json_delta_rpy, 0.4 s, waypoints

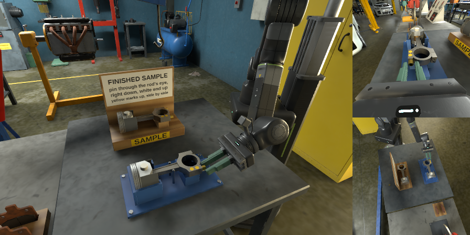R 313 596 55, 81 45 -37, 49 -87 3, 19. Base. Camera 350 1003 465, 12 -85 -52, -99 -14 1

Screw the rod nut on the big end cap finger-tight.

{"arm": {"position": {"x": -1.3, "y": -0.1, "z": -1.3}, "rotation": {"roll": -20.0, "pitch": -10.7, "yaw": 1.5}, "grip": 0.07}, "base": {"forward": 0.0, "left": -0.1, "turn_left": 0.0}}
